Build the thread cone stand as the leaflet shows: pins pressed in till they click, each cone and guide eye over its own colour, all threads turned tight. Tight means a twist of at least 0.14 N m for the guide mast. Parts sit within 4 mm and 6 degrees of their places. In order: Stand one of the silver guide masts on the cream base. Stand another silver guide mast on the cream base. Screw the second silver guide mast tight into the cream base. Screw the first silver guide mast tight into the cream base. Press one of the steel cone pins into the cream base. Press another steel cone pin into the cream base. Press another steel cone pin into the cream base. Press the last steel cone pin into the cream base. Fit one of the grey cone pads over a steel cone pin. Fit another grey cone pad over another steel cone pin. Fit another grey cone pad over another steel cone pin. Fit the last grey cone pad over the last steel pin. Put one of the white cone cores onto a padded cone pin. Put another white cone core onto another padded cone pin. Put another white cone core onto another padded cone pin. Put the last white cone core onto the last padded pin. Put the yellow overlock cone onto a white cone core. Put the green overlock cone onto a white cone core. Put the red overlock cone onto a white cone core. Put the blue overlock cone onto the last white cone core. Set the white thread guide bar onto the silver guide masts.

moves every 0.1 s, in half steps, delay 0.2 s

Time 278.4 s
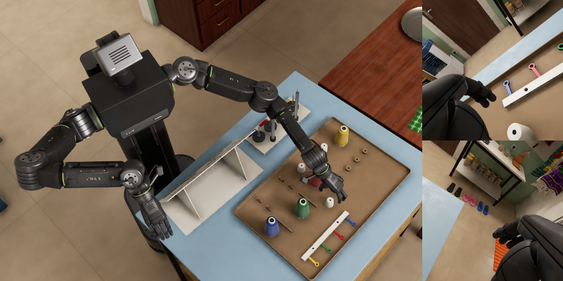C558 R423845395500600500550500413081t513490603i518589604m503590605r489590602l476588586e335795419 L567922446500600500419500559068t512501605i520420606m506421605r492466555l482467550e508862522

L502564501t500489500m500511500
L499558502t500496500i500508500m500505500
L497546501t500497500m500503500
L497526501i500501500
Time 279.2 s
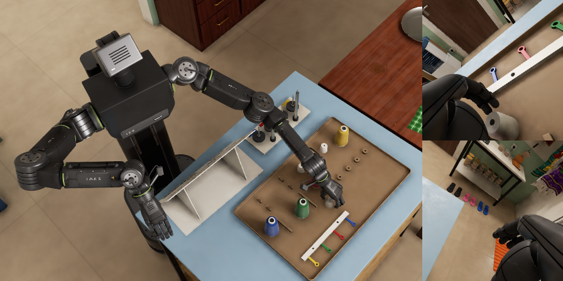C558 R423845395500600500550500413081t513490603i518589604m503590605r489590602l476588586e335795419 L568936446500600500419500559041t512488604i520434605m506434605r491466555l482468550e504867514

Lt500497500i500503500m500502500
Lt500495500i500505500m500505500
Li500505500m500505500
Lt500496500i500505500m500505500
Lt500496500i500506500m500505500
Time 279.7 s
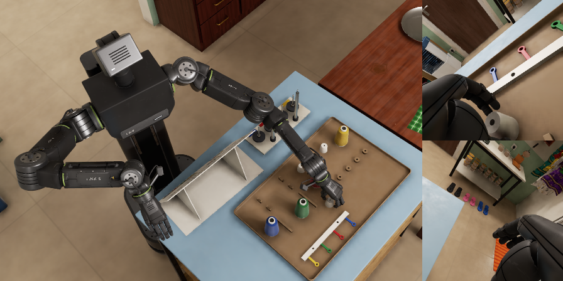C558 R423845395500600500550500413081t513490603i518589604m503590605r489590602l476588586e335795419 L568936446500600500419500559032t513483605i520438605m506439605r492466556l482467550e504867514

Lt500496500m500505500
Lt500496500i500506500m500505500
Lt500501500i500506500m499500500
Lt500498500i500502500m500501500
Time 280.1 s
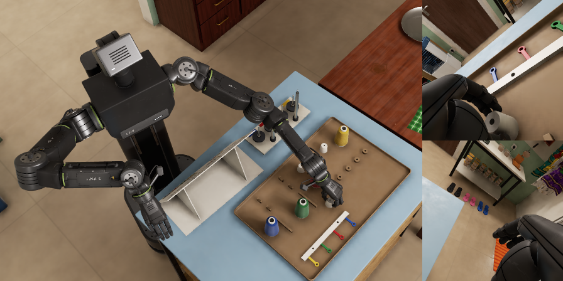C558 R423845395500600500550500413081t513490603i518589604m503590605r489590602l476588586e335795419 L568936446500600500419500559025t513480605i520444606m506443605r492466556l482467550e504867514

Lt501492498i499502499m500503499r500500499l500500499
Lt501488497i499502498m500504498r500500497l501500498
Lt501493498i499501499m500502499
L497494503t500494499i500503499m500503499l501500498
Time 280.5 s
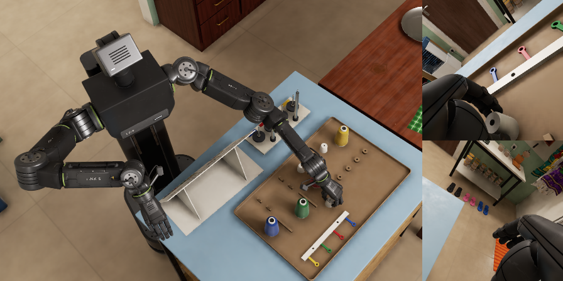C558 R423845395500600500550500413081t513490603i518589604m503590605r489590602l476588586e335795419 L568936446500600500419500559023t513479604i520445605m505444605r492466555l482467550e504867514

L497470503500498500500t500493499i499505499m500504499r500500498l500500498
L495440507500496500500m500505499r500500498l500500498
L494408517500494500500t500492498r500500498l500500498
L490388533500492500500t501490498r500500498l500500498
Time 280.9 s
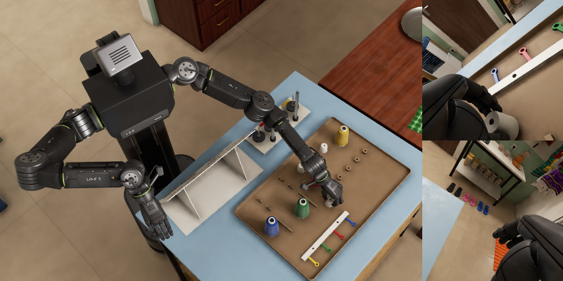C558 R424845395500600500550500413081t513490603i518589604m503590605r489590602l476588586e335795419 L568932446500600500418500558023t513480604i520445605m505444605r492466552l482467547e505866517

L486384555500490500500t501489497i500505499m500505498r500500498
L481390574500490500500t501488497i500506499m500506498r500500498l500499498e529446602
L476406594502488501500r500500498e522442610
L474420607501488503500r500499498e511440615
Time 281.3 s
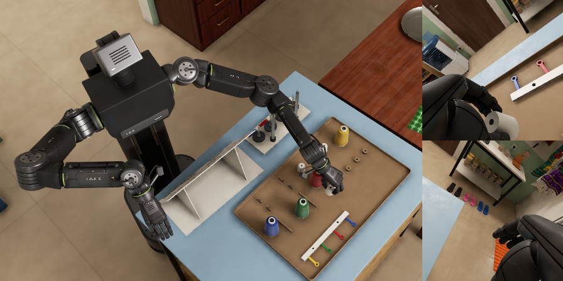C558 R423845395500600500550500413081t513490603i518589604m503590605r489590602l476588586e335795419 L567913454501600500415501553022t513479604i520445605m506444605r492466550l482467545e511858533

L472434618501488503500l500499499e502436616
L473442622501488503500
L472446624501486503500
L470448623501486503500r499499499l500499499
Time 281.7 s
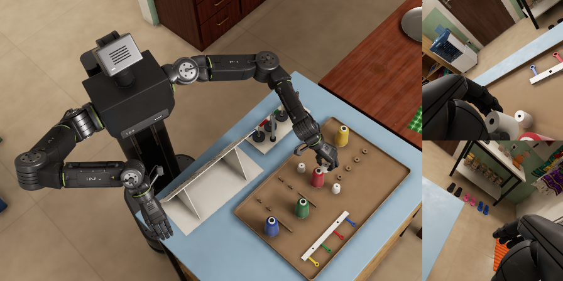C558 R424845395500600500550500413081t513490603i518589604m503590605r489590602l476588586e335795419 L562901473501600500412501547022t513479604i521445606m506444605r492465548l482466543e512847554

L469448625501486503500
L471448626501486503500
L471448626501486503500
L471448626501486503500
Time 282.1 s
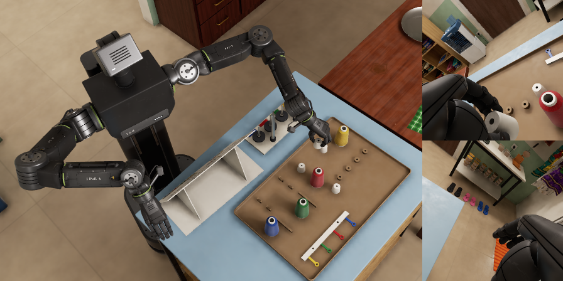C558 R424845395500600500550500413081t513490603i518589604m503590605r489590602l476588586e335795419 L558892494501600500408501539022t513479604i521445606m506444605r491465547l482465543e506831572

L472446624501486503500
L471446626501486503500
L471448626500484500500e415426565
L471448626500484500500e410434559
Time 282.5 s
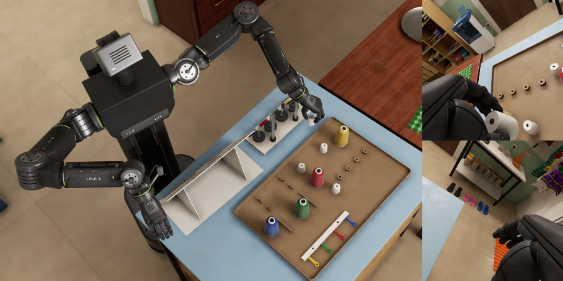C558 R424845395500600500550500413081t513490603i518589604m503590605r489590602l476588586e335795419 L553884515500600500405500531022t513479604i521445606m506444605r491465547l482465543e494815585

L471450626500486500500e406442553
L471452626501486503500e403446545
L470466628501488503500
L470484628501488503500
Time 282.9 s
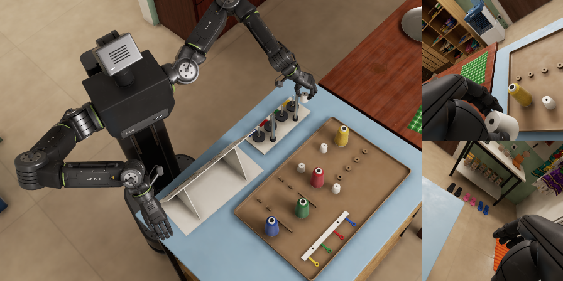C558 R423845395500600500550500413081t513490603i518589604m503590605r489590602l476588586e336795419 L548875537501600500403501523022t513479604i521445606m506444605r491465547l482465543e478804595

L475524616500488500500
L477560598500488500500
L484592568500488500500
L489604541502490501500
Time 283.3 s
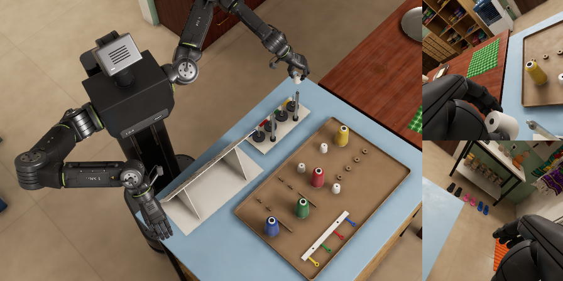C558 R423845395500600500550500413081t513490603i518589604m503590605r489590602l476588586e336795419 L544877557500600500401501516022t513479604i521445606m506444605r491465547l482465543e465801600

L496596518
L496576505
L496544501
hold
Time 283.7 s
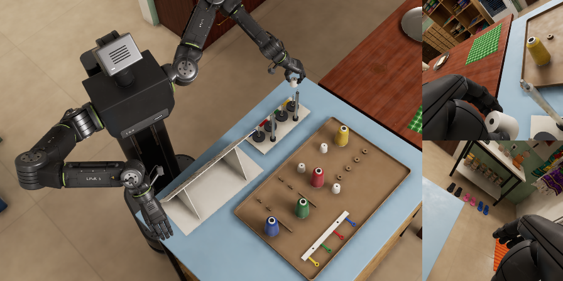C558 R424845395500600500550500413081t513490603i518589604m503590605r489590602l476588586e336795419 L543894562500600500401500512022t513479604i521445606m506444605r491465547l482465543e468810603

hold
L497498501
hold
hold
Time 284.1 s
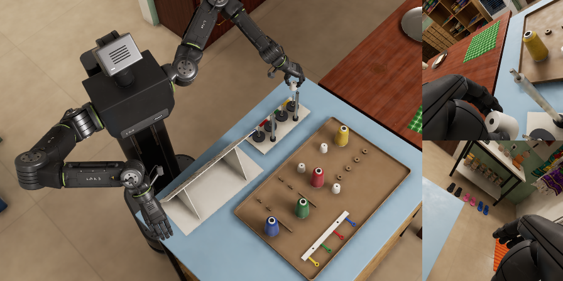C558 R423845395500600500550500413081t513490603i518589604m503590605r489590602l476588586e336795419 L543897562500600500401500512022t513479604i521445606m506444605r491465547l482465543e469812603

hold
L497520501
L497542501501500498500
L499558502
L499556502501500498500
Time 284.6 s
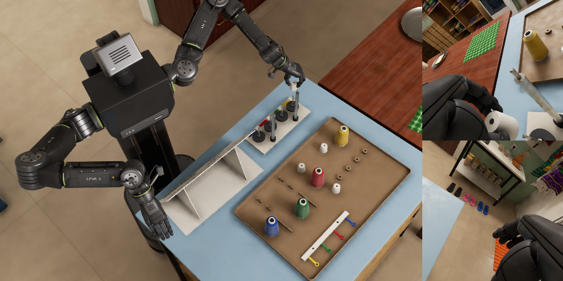C558 R424845395500600500550500413081t513490603i518589604m503590605r489590602l476588586e336795419 L543898562500600500401500512022t513479604i521445606m506444605r491465547l482465543e469812603

L499538502501500498500
L497520501
L497512501
L495512502
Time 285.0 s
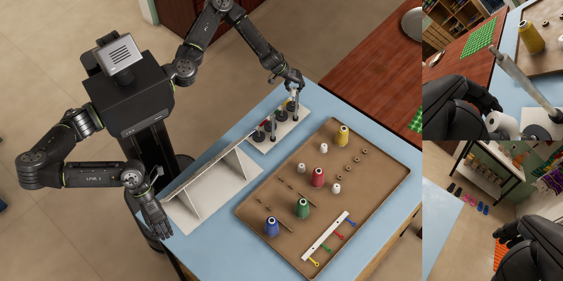C558 R424845395500600500550500413081t513490603i518589604m503590605r489590602l476588586e336795419 L543908562501600501401501512022t513479604i521445606m506444605r491465547l482465543e472820604

L497514501
L498514499
hold
hold
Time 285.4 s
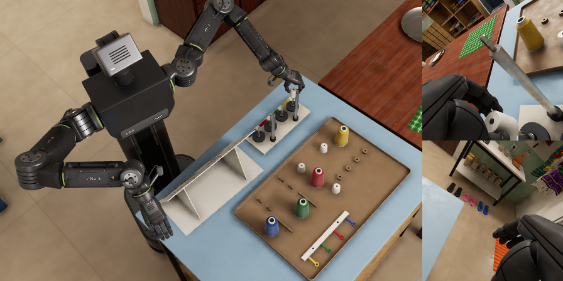C558 R423845395500600500550500413081t513490603i518589604m503590605r489590602l476588586e336795419 L543910563501600501401501512022t513479604i521445606m506444605r491465547l482465543e472822604

hold
hold
L497520501e504524501
L497544501
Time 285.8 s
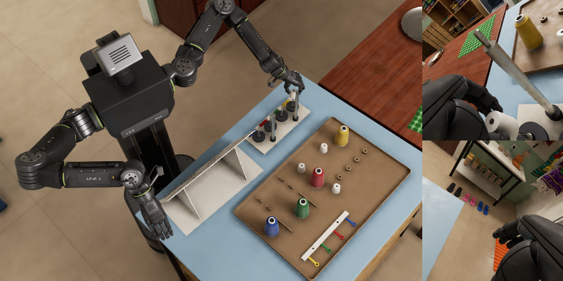C558 R423845395500600500550500413081t513490603i518589604m503590605r489590602l476588586e336795419 L543911562501600501401501512022t513479604i521445606m506444605r491465547l482465543e473823604

L498564499
L498570499
L498560499
L498544499
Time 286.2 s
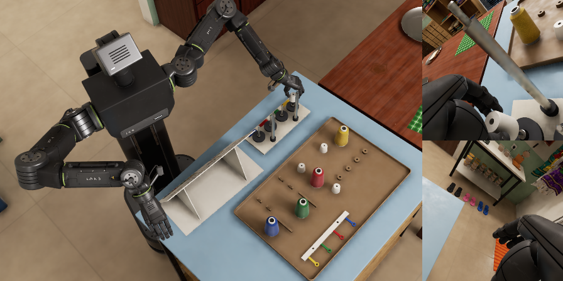C558 R424845395500600500550500413081t513490603i518589604m503590605r489590602l476588586e336795419 L543921562501600501401501512022t513479604i521445606m506444605r491465547l482465543e475830604

L498522499
L497508501
hold
Lt502489498i498506498r500499500
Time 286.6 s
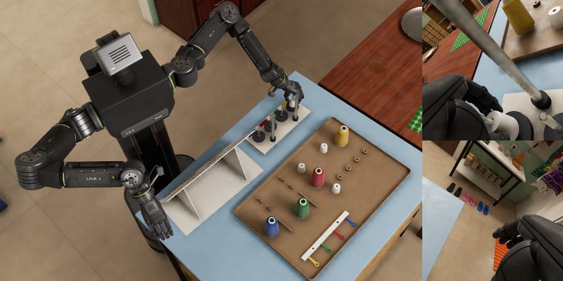C558 R424845395500600500550500413081t513490603i518589604m503590605r489590602l476588586e336795419 L543927562501600501401501512022t513479604i521445606m506444605r491465547l482465543e476835603

hold
Lt501491498i499505498m499505498
Lt500497500i500501500m500501500r500501500
Lt499500499i501499500m500499500r500501500
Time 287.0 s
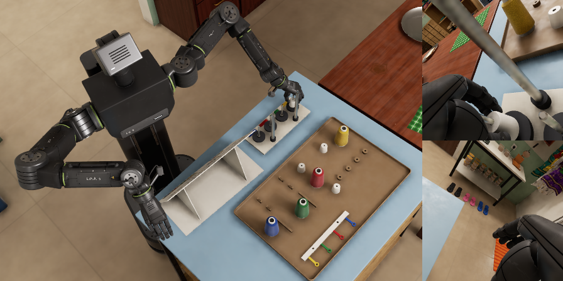C558 R424845395500600500550500413081t513490603i518589604m503590605r489590602l476588586e336795419 L543927562501600501401501512022t514480605i520445605m505444605r491464547l482465543e476835603

Lt499501499i501498500m501498500
Lt499501500i500498500m500498500
Lt500502500i500497500m500497500
Lt500505500i500493500m500494500r500500501l500501501
